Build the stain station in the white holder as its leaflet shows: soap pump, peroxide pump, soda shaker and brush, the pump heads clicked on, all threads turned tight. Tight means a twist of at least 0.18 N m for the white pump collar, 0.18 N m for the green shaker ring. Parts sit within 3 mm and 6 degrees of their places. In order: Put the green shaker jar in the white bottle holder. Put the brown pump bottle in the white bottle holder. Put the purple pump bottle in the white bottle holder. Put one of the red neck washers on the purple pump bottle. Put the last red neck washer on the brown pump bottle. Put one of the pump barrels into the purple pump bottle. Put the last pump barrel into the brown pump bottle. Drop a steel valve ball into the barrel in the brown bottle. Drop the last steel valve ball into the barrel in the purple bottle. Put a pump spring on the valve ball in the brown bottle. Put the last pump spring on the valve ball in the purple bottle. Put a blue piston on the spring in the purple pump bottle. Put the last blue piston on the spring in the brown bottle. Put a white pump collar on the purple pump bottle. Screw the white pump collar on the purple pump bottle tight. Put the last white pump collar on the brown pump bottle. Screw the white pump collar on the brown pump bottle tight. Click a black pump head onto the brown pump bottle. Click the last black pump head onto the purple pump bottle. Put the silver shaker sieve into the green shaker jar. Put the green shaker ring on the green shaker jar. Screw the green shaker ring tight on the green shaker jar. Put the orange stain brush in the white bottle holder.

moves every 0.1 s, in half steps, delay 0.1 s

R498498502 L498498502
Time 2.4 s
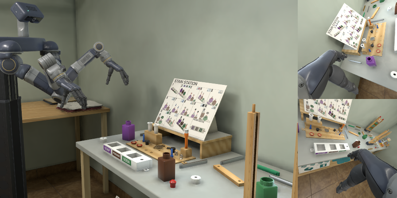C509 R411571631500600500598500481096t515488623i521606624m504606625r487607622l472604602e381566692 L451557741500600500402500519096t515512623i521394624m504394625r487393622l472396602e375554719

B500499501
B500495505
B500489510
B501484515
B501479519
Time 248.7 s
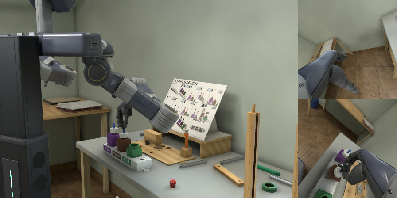C509 R470596641500600500446500584018t515529624i525562625m506563625r490543556l478542551e515568552 L356557736500600500456500410096t515512623i521394624m504394625r487393622l472396602e393539670

hold
hold
hold
hold
hold
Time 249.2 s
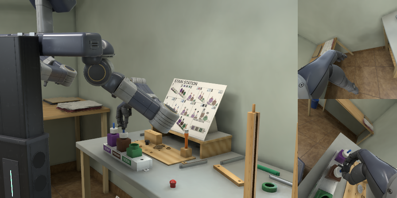C509 R470596640500600500446500584018t515529624i525561625m506563625r490543556l478542551e515568552 L356557736500600500456500410096t515512623i521394624m504394625r487393622l472396602e393539670

R500500498
Rt502520494i497491497m500490496
R500502498500498500500t500499500i500499500m500499500
Rt500499500i500501500m500501500
Rt500498500i501503500m500503500
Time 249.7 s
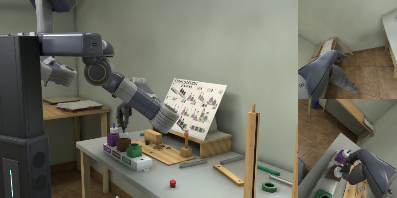C509 R470596640500600500446500584022t514526624i525562625m506563625r490543556l478542551e515568552 L356557736500600500456500410096t515512623i521394624m504394625r487393622l472396602e393539670

Rt500498500i500504500m500504500
Rt500494500i500509500m500508500r500499502l500499501
R500486500500498500500t501493500i499509500m500509500r500498504l501498505
R501462504t501495500m500506500l500499503
R513462524502490500500i499503500r500499507l500498505e523470533
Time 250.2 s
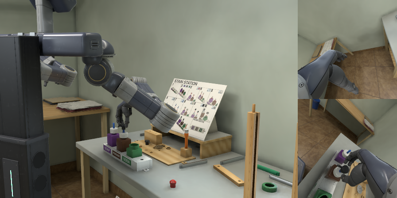C509 R470595641500600500445500584037t515521624i525572625m506573625r490541559l479541554e516567552 L356557736500600500456500410096t515512623i521394624m504394625r487393622l472396602e393539670

R534486556504478497500r500499505l500499504e521470552
R551514580506470497500r500499504e511480565
R554536586506468497500r500500502e501490568
R552548584506470497500l500500502e495492571
R549550582505470495500
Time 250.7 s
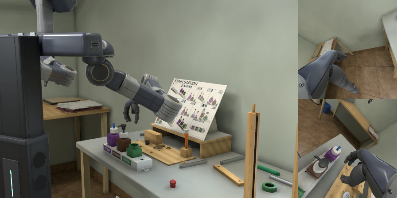C509 R481596659501600503427499569039t515519624i524573625m506574625r490540565l478539558e519561566 L356557736500600500456500410096t515512623i521394624m504394625r487393622l472396602e393539670

R551552580505470495500
R551554578505470495500l501500500
R548558572505472495500
R541560563503476496500
R535560552503482496500
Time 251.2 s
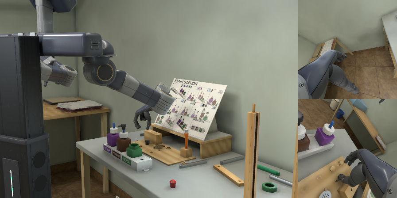C509 R494611681502600507411499546039t515519624i524573625m506574625r490540566l479539559e513559589 L356557736500600500456500410096t515512623i521394624m504394625r487393622l472396602e393539670

R525556533503488496500
R514548514501494496500
R506526503502498498500
R502508498
hold
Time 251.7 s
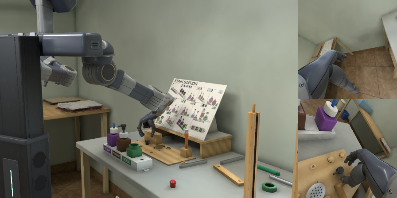C509 R498623688504600509408500539039t515519624i524573625m506574625r490540566l479539559e504558603 L356557736500600500456500410096t515512623i521394624m504394625r487393622l472396602e393539670

hold
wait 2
R499498496
R499498494
hold
hold
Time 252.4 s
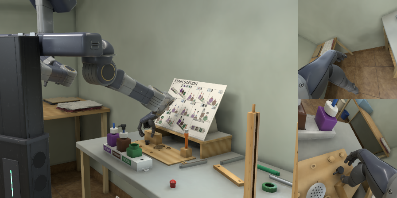C509 R498623688504599509408500539039t515519624i524573625m506574625r490540566l479539559e504558603 L356557736500600500456500410096t515512623i521394624m504394625r487393622l472396602e393539670

hold
R497516496
R497530496
R497534496
R500526498
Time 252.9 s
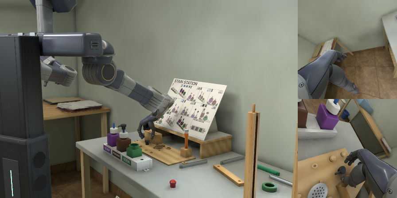C509 R498627688504600509408500539039t515519624i524573625m506574625r490540566l479539559e502559604 L356557736500600500456500410096t515512623i521394624m504394625r487393622l472396602e393539670

R499514496
hold
hold
hold
R498500498t500504500i500495500m501496500
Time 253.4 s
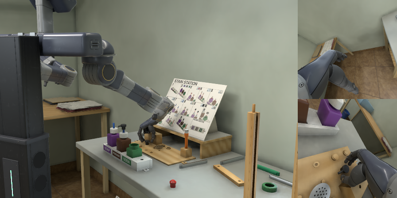C509 R498630688504599509408500539039t515519624i524573625m506574625r490540566l479539559e501560605 L356557736500600500456500410096t515512623i521394624m504394625r487393622l472396602e393539670

hold
R498500498t500504500i500495500m500496500
Rt500503500i500495500m500496500
Rt500503500i500495500m500496500
Rt500503500i500495500m500496500
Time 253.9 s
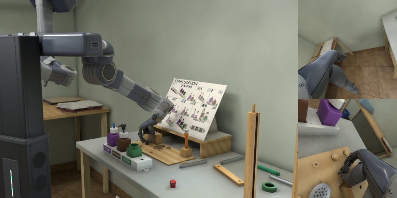C509 R498631688504600509408500539027t515524624i524566625m506567625r490540566l479539559e501560605 L356557736500600500456500410096t515512623i521394624m504394625r487393622l472396602e393539670

Rt500503500i500495500m500496500
Rt500503500i500495500m500496500
Rt500499500i499500500m500496500
R499494496m500495500
R495478495500502500500t500502500i499497499m499500500e515490488
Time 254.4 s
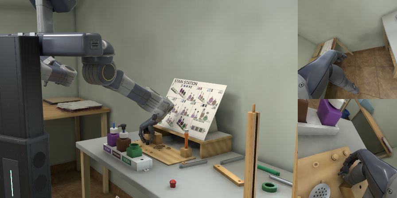C509 R498631688504600509408500539024t515524624i524563626m506562625r490540566l479539559e501560605 L356557736500600500456500410096t515512623i521394624m504394625r487393622l472396602e393539670

R489458491500508500500t500509499i500494499m500499499r500500499l500500499
R478450483500522500500t501512498i500493499m500498499r500500497l500500497
R467448476498534502500m500497499
R460448471498538502500t501510498i499493498m500495498r500500497
R451444468498546502500t501511498i498492498r500500497l501501498
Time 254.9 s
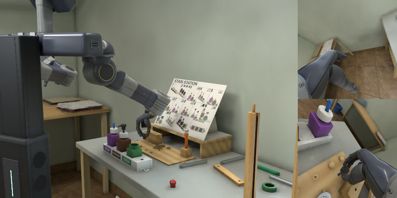C509 R492618683505600507419500558021t515526624i525561626m506562625r490540563l479539557e511561590 L356557736500600500456500410096t515512623i521394624m504394625r487393622l472396602e393539670

R441440466498556502500t502513497m500494498l501501498
R434438462498560502500t502514496i498492497r500500497l501501498e511514450
R432436461498562502500r500500497l500500498e500518468
R432436461498564500500l500500498
R434436460500564500500r499501498l500500498
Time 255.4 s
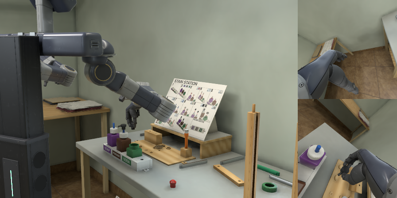C509 R475602673508600502462501592020t515526624i524561626m507562625r491540559l479540553e514565579 L356557736500600500456500410096t515512623i521394624m504394625r487393622l472396602e393539670

R434438460500564500500
R436440462500564498500
R439450464500564498500r500501499l500501499e472490574
R441464464500560498500e469480583
R456492472500544498500e470488561
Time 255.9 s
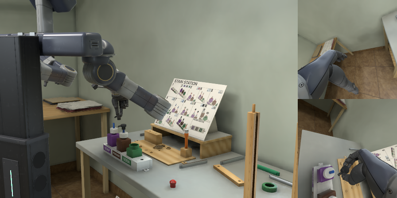C509 R460589664508600499514500599020t515526624i524561626m507562625r490541557l478541552e510565588 L356557736500600500456500410096t515512623i521394624m504394625r487393622l472396602e393539670

R474514483500528498500t503514497r500501499
R489518491498514498500t503512498m499495498
R497508494t502510498i499493498m500496498r500501499l500500499
hold
Rm500497499
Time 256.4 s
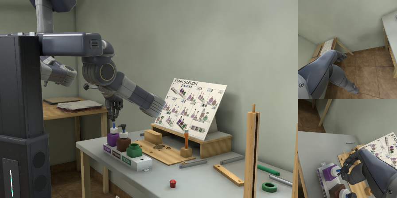C509 R455590661510599497532500595020t516526625i524561626m507561625r490543556l478542551e505564597 L356557736500600500456500410096t515512623i521394624m504394625r487393622l472396602e393539670

hold
R500500500503504506500
R502502502505508509500
R504504501503508508500
R502504500
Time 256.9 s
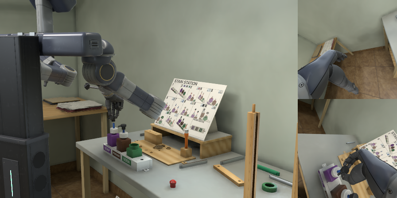C509 R455591661505600499536500593020t516526625i524561626m506562625r490543556l478542551e504566595 L356557736500600500456500410096t515512623i521394624m504394625r487393622l472396602e393539670

R500506498
R499510496
R501512496
R500510498
R500506498
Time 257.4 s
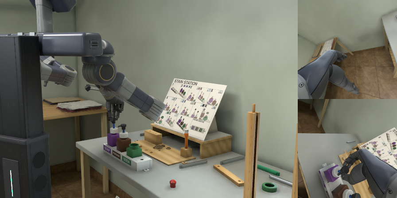C509 R455594661505600499536500593020t516526625i524561626m506562625r490543556l478542551e504567594 L356557736500600500456500410096t515512623i521394624m504394625r487393622l472396602e393539670

hold
Rt501512497
Rt501513497i498492498m500496499
Rt502517496i498490497m500494498l500500501
R499510496t503528490i497484494m499488495r500500501
R499520496t505539483i496478491m499483491
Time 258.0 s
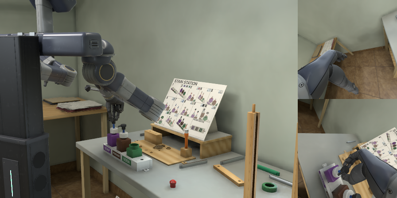C509 R455594661505600499536500593020t515526624i524561626m506562625r490543556l478542551e504568594 L356557736500600500456500410096t515512623i521394624m504394625r487393622l472396602e393539670

R499524496
R500524498500502500500t506539483i496477491m499482492r499500499
R500526498
R499528496t505539483i494480492m499482492l501500499
Ri490485493r500501500
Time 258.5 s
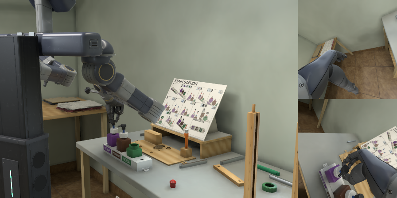C509 R455597661505600500537498593015t512528624i530555625m505560624r490543556l478542551e504569592 L356557735500600500456500410096t515512623i521394624m504394625r487393622l472396602e393539670

hold
R502510498t508538483i494481491
R502498498e505492505
R502498498
hold
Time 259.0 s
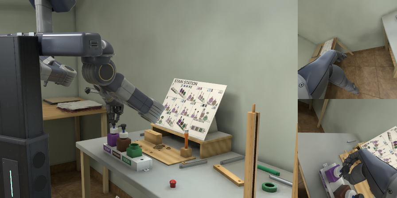C509 R455596662504600499537499593016t511529624i526559626m506562625r490543556l478542551e504568593 L356558736500600500456500410096t515512623i521394624m504394625r487393622l472396602e393539670

R499498494
hold
hold
hold
R500498498500512500500
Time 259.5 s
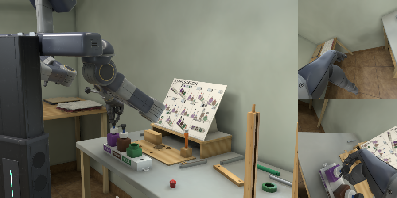C509 R455596661505600499537499593016t511529624i526559626m506562626r490543556l478542551e504568593 L356557736500600500456500410096t515512623i521394624m504394625r487393622l472396602e393539670

R502498498502524500500
R502500498502528502500m499480489
R500498498502526502500
R500498498502516500500
hold
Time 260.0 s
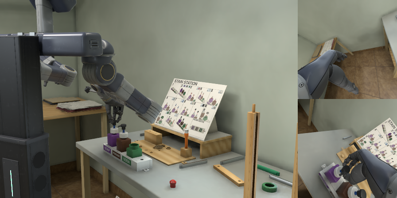C509 R455596661503600499555499584015t512529624i526559626m499560624r490543556l478542551e500570596 L356557736500600500456500410096t515512623i521394624m504394625r487393622l472396602e393539670

Ri495479491m506483492
hold
Rt505537483i493480491m504482491
hold
hold
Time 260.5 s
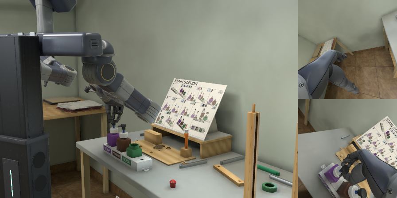C509 R455596661504600500556498583015t510530623i529557625m505562626r490543556l478542551e500570596 L356557736500600500456500410096t515512623i521394624m504394625r487393622l472396602e393539670

hold
Rt510536484m501480489
hold
Rt505521493i496489496m503487494
R499500496500498500500t499502500i500499500m504500501
